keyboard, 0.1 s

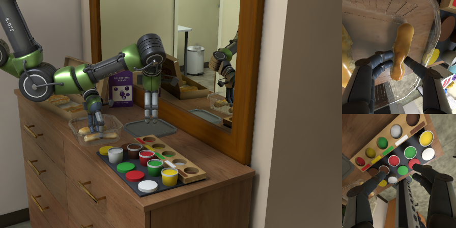R -54 490 1357, 0 100 0, 2 0 -100, 58, tips 0 -38 145, 12 37 146, -12 37 146. L -263 658 1586, 20 92 -35, 44 -40 -80, 21, tips 0 18 145, 12 -20 146, -12 -20 147. Base. Camera 1588, 1 34 94, 100 -2 0

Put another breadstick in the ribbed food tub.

L> r3 w1 z12 thumb 0 2 0 index 0 -1 0
